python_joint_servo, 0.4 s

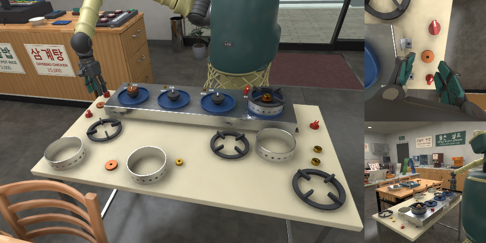R joints 138 51 22 99 -63 -63 23, 728 -477 99, -1 0 -100, 0 -100 0, 56. Torso joints 525. Base. Camera 1388 390 665, -67 -40 -62, -47 88 -6
arm.servo_j([2.408, 0.893, 0.386, 1.723, -1.098, -1.093, 0.410])
arm.gripper.move(0.056)
torso.move(0.525)
base.move(0.000, 0.000, 0.000)

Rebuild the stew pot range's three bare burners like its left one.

arm.servo_j([2.368, 0.894, 0.374, 1.716, -1.120, -1.046, 0.408])
